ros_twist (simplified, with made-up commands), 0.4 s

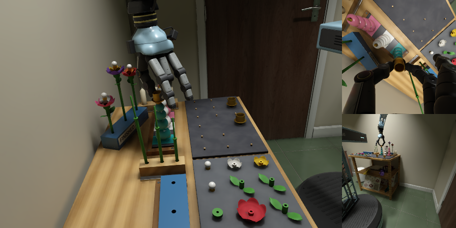R 156 801 985, -5 -2 -100, -92 -39 5, 25, tips 0 -24 176, 30 96 176, 0 24 178, -30 95 176. Base. Camera -501 952 1252, 86 -24 -46, -32 -94 -10

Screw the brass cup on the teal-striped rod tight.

twist: {linear: {x: 0.000, y: 0.001, z: 0.000}, angular: {x: 0.00, y: 0.00, z: 0.07}}
gripper: {position: 0.028}
thumb: {thumb_x: 0.000, thumb_y: -0.026, thumb_z: 0.008}
index: {index_x: 0.000, index_y: 0.000, index_z: 0.000}
middle: {middle_x: 0.000, middle_y: 0.041, middle_z: 0.011}
ring: {ring_x: 0.000, ring_y: 0.000, ring_z: 0.000}
cmd_vel: {linear: {x: 0.000, y: 0.000}, angular: {z: 0.000}}
